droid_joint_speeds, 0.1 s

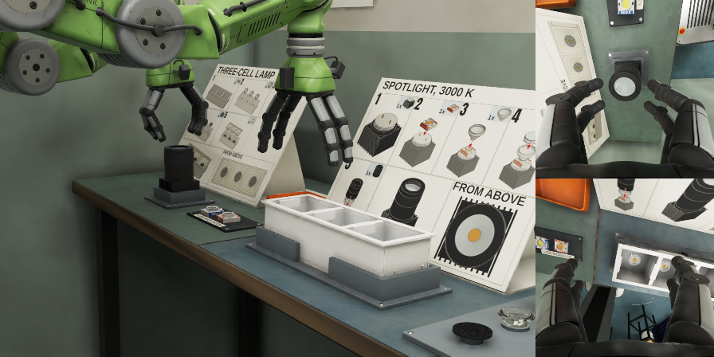R joints -4 -19 81 47 131 136 -146, 502 -159 161, 4 3 -100, 17 -98 -3, 126, tips 18 -74 147, 18 74 147, -18 74 147, -18 -74 147. L joints 6 -12 53 78 61 -147 44, 495 234 147, 11 -2 -99, -98 17 -12, 61, tips 18 38 146, 18 -38 146, -18 -38 146, -18 38 146. Torso joints 766. Camera -249 -1058 346, 59 78 -20, 80 -60 1

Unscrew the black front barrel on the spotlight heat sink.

[0.00, 0.00, 0.00, 0.00, 0.00, 0.00, 0.00, 0.00, 0.000, 0.000, 0.000, 0.000, 0.000, 0.000, 0.000, 0.000, 0.000, 0.000, 0.000, 0.000, -0.09, 0.26, -0.01, -0.44, 0.09, -0.33, -0.27, 0.51, 0.000, 0.000, 0.000, 0.000, 0.000, 0.000, 0.000, 0.000, 0.000, 0.000, 0.000, 0.000, 0.000]
